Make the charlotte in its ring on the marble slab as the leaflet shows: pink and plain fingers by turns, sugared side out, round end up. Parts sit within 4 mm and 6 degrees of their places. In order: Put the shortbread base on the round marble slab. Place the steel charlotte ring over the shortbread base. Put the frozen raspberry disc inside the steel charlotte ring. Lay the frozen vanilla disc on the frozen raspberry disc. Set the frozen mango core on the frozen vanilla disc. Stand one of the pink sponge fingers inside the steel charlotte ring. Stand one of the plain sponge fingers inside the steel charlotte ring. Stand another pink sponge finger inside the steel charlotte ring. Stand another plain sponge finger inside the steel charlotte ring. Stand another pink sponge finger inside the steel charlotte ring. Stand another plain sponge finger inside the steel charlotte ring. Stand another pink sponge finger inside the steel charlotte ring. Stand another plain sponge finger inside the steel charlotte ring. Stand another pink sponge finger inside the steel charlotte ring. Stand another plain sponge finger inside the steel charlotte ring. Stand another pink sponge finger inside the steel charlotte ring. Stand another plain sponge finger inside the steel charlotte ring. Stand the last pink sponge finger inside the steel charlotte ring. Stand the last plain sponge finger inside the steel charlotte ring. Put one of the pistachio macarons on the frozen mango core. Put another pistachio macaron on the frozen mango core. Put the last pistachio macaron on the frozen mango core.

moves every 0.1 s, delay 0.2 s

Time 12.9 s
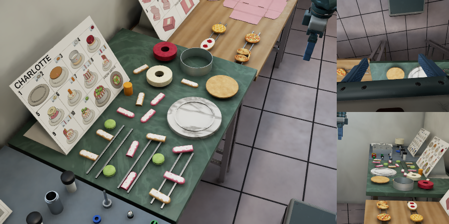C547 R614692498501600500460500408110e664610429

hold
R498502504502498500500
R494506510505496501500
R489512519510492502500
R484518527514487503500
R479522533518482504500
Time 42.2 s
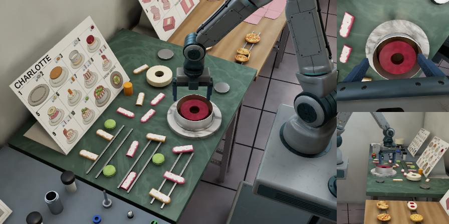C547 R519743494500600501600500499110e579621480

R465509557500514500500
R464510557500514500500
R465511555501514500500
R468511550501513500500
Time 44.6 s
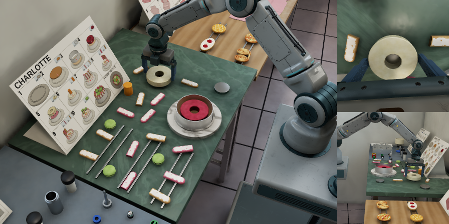C547 R491757540501600501592499460110e557652506

hold
hold
R500493500
R501486499
R502479497
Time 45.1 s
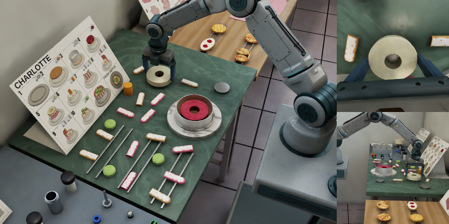C547 R491757540501600501592499460103e557652506

R505476493500499501500
R511477483500498500500
R518480472500497500500
R525484460500496500500
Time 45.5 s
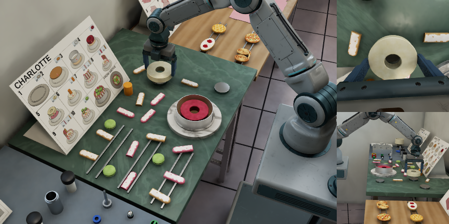C547 R493749538500600501592500461103e559647504

R530486453500495500500
R533488449500495500500
R533490447499494500500
R534492446499494500500
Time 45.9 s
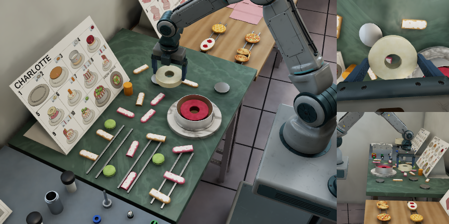C547 R503743522500600501594500466103e567634495

R534494447500494499500
R531497450500495499500
R526500457499496500500
R520504469499497500500
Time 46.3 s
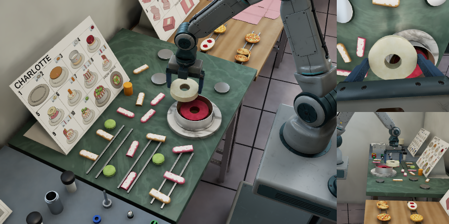C547 R516740500500600501597500474103e577623483

R514506480
R506505490500499499500
hold
R500500500
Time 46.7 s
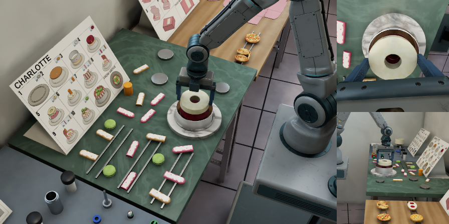C547 R523742488500600501597500477103e581618475

hold
R500501500
R500504500
R500508501
R500511501
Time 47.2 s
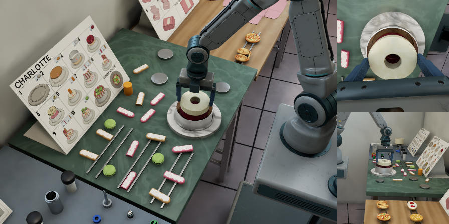C547 R523742488501600501597500478103e581618475

R500511500
R500509500
R500506500
R500503500
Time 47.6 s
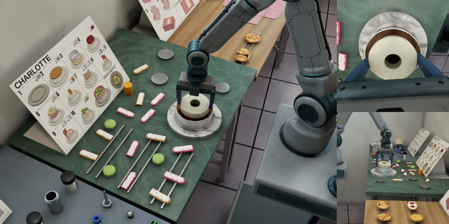C547 R523746488501600501597500478103e578620477

hold
hold
R500500500500500500507
hold
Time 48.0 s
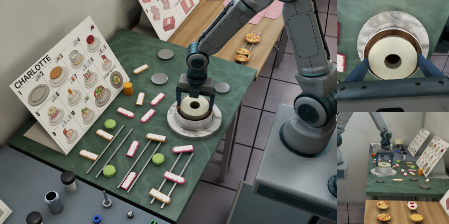C547 R523748488501600501597500478103e577621478

hold
hold
R500492500
R499485501
R492482505500501500500
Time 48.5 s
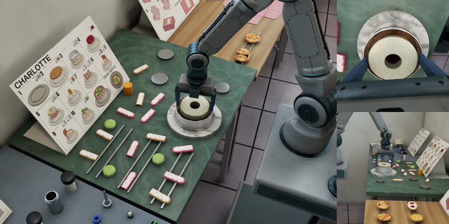C547 R523748488501600501597499478110e577621478

R482486510499503500460
R468493518499505500460
R456499526498506500460
R447503531498507500478
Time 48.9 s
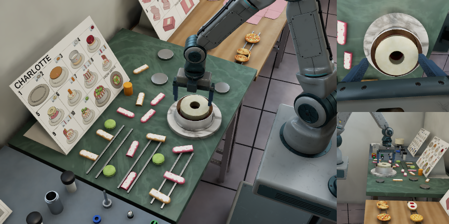C547 R520742490501600500597500476098e579620477

R442505534499508500500
R442505535500507500500
R442506534500506500500
R442508533501505500500
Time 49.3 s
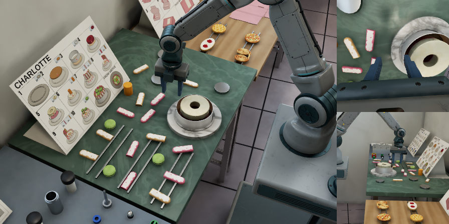C547 R500742502501600498594499467048e567629487

R443509530501504501500
R447509525502502501500
R454509520
R464509513502499501500
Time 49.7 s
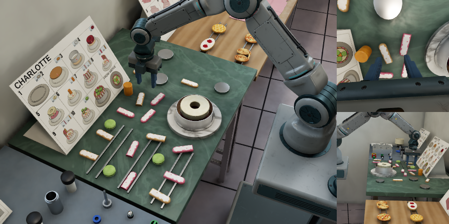C547 R477745516501600498592498460048e551646494

R476509508
R488505504
hold
hold
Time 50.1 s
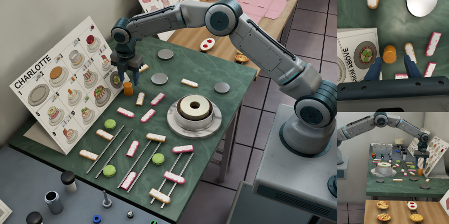C547 R462749522501600500592499460048e540661495

hold
R500504500
R500509500
R500511500
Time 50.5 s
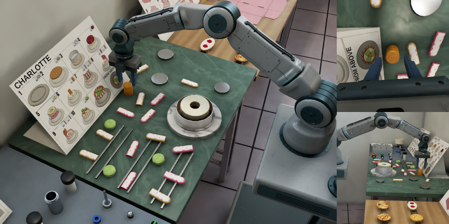C547 R461749522500600500592500460048e539662495

R500508500
hold
R500501500
R500500500500500500483
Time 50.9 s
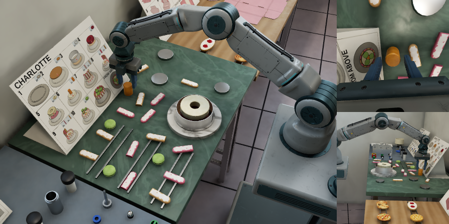C547 R461753522500600500592500460048e539664495

hold
hold
hold
hold
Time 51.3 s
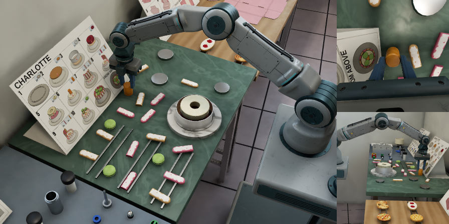C547 R461753522501600501592500460033e539664495

hold
R500493500
R501486500
R504480498
R509480496
R518481491
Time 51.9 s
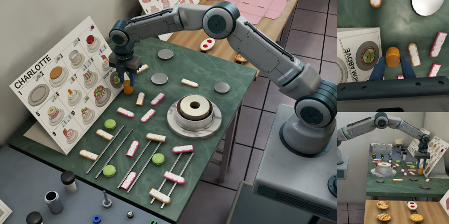C547 R461750522500600501592500460033e539663495

R528483485500501500500
R539483479
R545483476500502500500
R549482474500502500500
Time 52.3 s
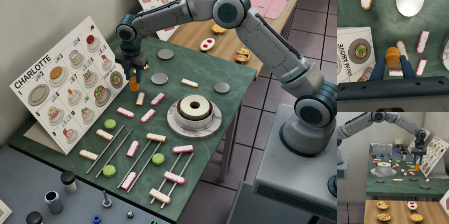C547 R469743518500600501591500459033e545652494

R551483473500502500500
R553484472
R555485471500502499500
R555486470
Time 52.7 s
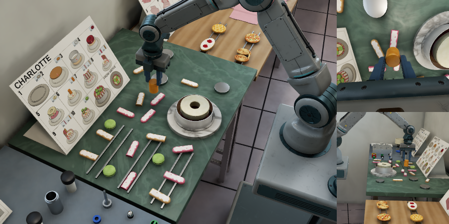C547 R489736507499600501590501457033e560634487

R555488471499502499500
R551492473
R544496477500502499500
R532502483
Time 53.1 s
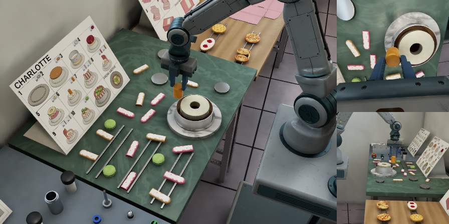C547 R511731494500600501589501455033e577620476

R520507489
R509506495499500500500
R503502498
hold
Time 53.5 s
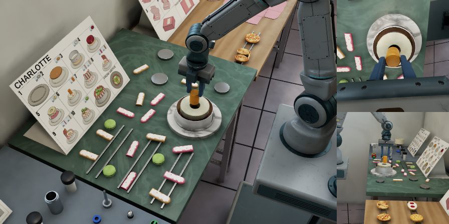C547 R523732488500600501589500454033e586615468

hold
R499504501
R500508500
R500513500
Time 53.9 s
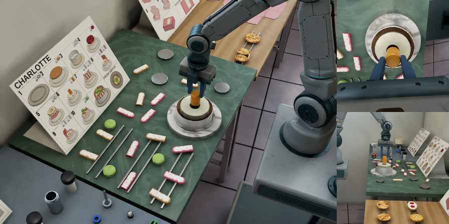C547 R523732488500600500589500454033e586615468

R500515500
R500517500
R500517500
R500516500
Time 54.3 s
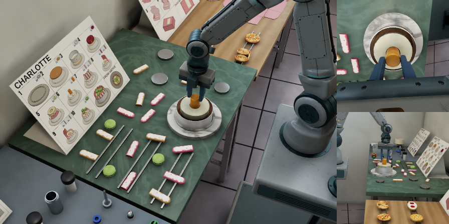C547 R523737488500600500589500454033e583616471

R500513500
R500510500
R500508500
hold
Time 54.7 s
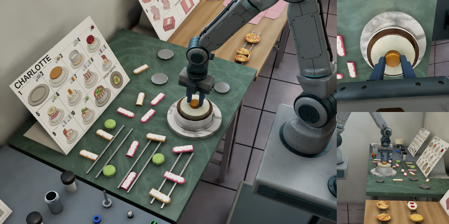C547 R523743488500600500589500454033e579618474

hold
hold
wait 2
R500500500500500500509
hold
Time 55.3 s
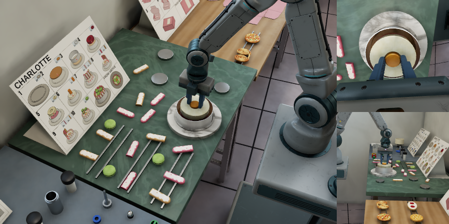C547 R523745488500600500589500454033e578619474

hold
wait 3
R500492500
R498485499500499501500
R489484494501494503500
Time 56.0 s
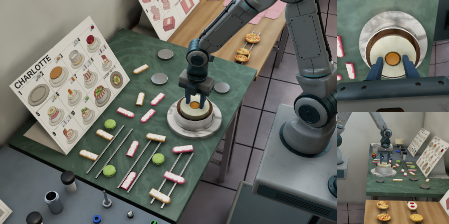C547 R523745488500600500589500454042e578619474

R476490487503488505500
R462496479506482507500
R452500473508477509538
R444502469509474510500
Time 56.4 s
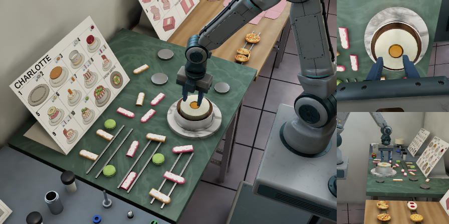C547 R519740485496600502592504461042e580618472

R440503468511472510500
R439504467512472510500
R440504467514472510500
R440505467515472509500e465517477
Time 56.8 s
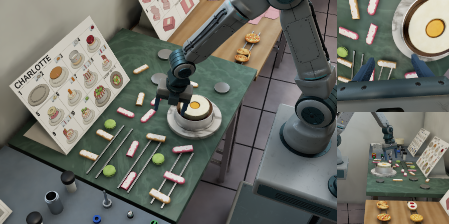C547 R497741474482598511598519496080e570621468

R439505467517473509500e465520474
R439506467518474508500e465523471
R439506467519474507500e465525467
R438506467521474507500e466528466
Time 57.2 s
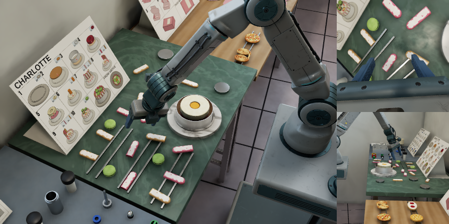C547 R472742461464591520589526538080e555628459

R439506468522475506500e467532466
R443507469521478506500e470534468
R449506473520481505500
R461506480516486504500
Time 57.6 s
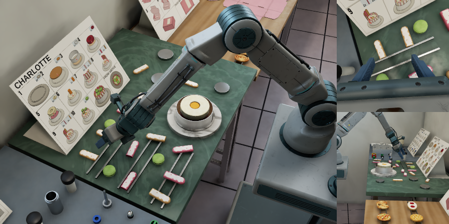C547 R447745448448581529566516573080e541639447

R474505487511491502500
R487503495506496501500
R495501500502498501500
hold
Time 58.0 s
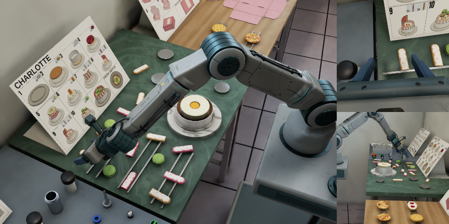C547 R430748438439571534549500587080e532651438

hold
hold
hold
B496500500
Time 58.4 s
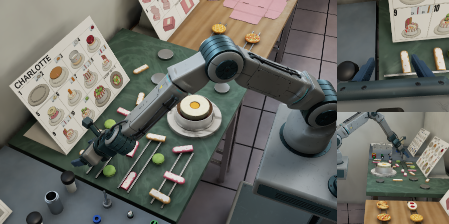C547 R429748438438570534547499588080e532652437

B485500500
B469500500
B454500500
B444500500
B439500500
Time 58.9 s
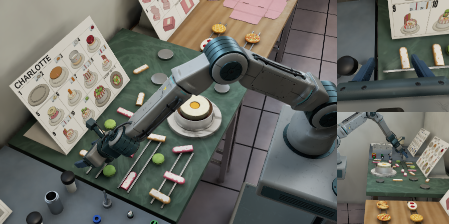C547 R433748437438571534547499588080e537652435

B441500500
B448500500
B460500500
B475500500
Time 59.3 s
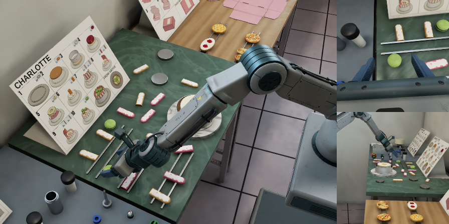C547 R456748427438570534547499588080e558652426

hold
hold
hold
hold
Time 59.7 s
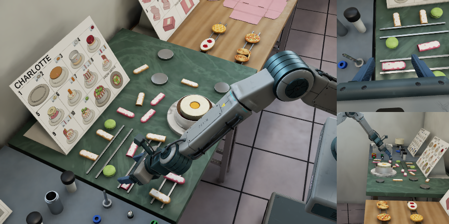C547 R467748422437570534547499588080e569652421

hold
hold
R500507500
R500513500
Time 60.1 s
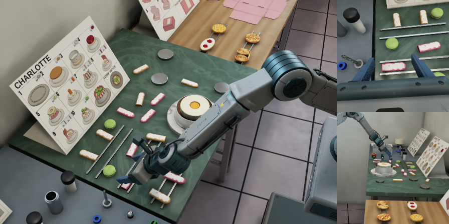C547 R466748422438570534547499588080e569652421

R499518500
R498517500
R499517501
R500516501
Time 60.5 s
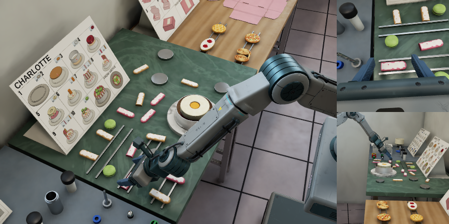C547 R466752422438570534547499588080e567655420

R500513501
R500511500
R500509500
R500507500
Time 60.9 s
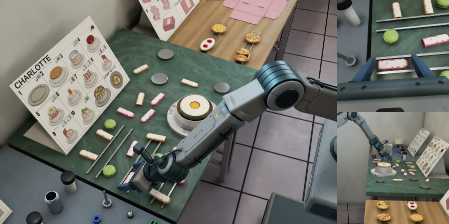C547 R465759422438570534547499588080e565659419

hold
hold
hold
R501500500500500500487
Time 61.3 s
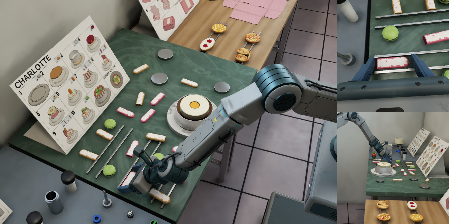C547 R465762422438570534547499588080e564660418

hold
hold
R500500500
hold
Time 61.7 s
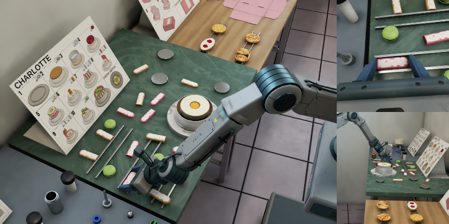C547 R465762422437570534547499588068e564660418

hold
R500493501
R500486504500501500500
R501484517500505500500
R503488532500508501500
R505491548501512501500
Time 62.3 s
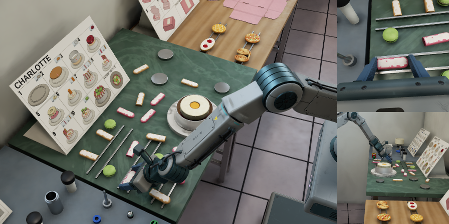C547 R465759423438570534547499588067e565659419

R507492558501514501500
R509492565500517501500
R512494571500518500500
R515495573501518500500
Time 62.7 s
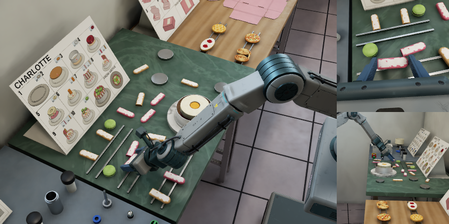C547 R468755440443569544560499580067e566656424

R517496573501518500500
R519496572500518500500
R521497571500518500500e501501530
R523497570500518500500
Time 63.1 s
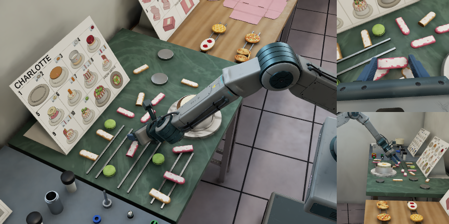C547 R474753469455569557578499562067e567655433

R525498569500519500500
R527498568500519500500
R529499567500518500500
R532500567500518500500
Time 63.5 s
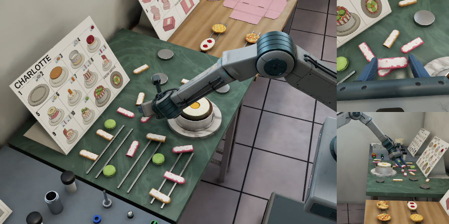C547 R484751497471569566592499540067e567655445

R533501566500518500500
R535501564500518500500
R536502562499518500500
R535504557499517500500
